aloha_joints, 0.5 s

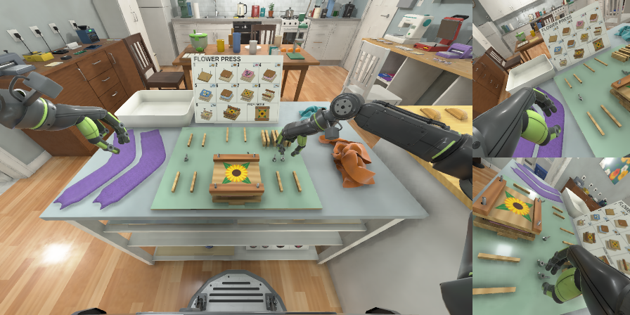R joints 88 53 -85 94 105 -60 -27, 515 -189 859, 0 -1 -100, 45 89 -1, 22, tips 15 28 124, 24 65 125, 6 65 125, -10 40 66, -21 39 59. L joints 81 84 -54 121 90 -76 45, 416 311 981, 0 -27 -96, -100 -1 0, 24, tips 15 -28 124, 24 -67 125, 6 -67 125, -10 -40 67, -22 -39 60. Torso joints 285. Base. Head 0 46. Camera 102 1 1255, 70 0 -72, 0 -100 0
[1.406, 1.459, -0.943, 2.114, 1.568, -1.321, 0.778, 0.25, 0.015, -0.028, 0.124, 0.024, -0.067, 0.125, 0.006, -0.067, 0.125, -0.010, -0.040, 0.067, -0.022, -0.039, 0.060, 1.536, 0.933, -1.485, 1.638, 1.826, -1.044, -0.467, 0.23, 0.015, 0.028, 0.124, 0.024, 0.065, 0.125, 0.006, 0.065, 0.125, -0.010, 0.040, 0.066, -0.021, 0.039, 0.059, 0.285, 0.000, 0.000, 0.000, -0.001, 0.801]

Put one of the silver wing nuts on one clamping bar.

[1.406, 1.459, -0.943, 2.114, 1.567, -1.321, 0.778, 0.25, 0.015, -0.027, 0.124, 0.023, -0.066, 0.125, 0.006, -0.067, 0.125, -0.010, -0.040, 0.067, -0.021, -0.039, 0.060, 1.516, 0.871, -1.468, 1.597, 1.860, -1.068, -0.563, 0.14, 0.015, 0.033, 0.123, 0.024, 0.063, 0.125, 0.006, 0.063, 0.124, -0.010, 0.040, 0.065, -0.021, 0.040, 0.058, 0.285, 0.000, 0.000, 0.000, 0.000, 0.801]
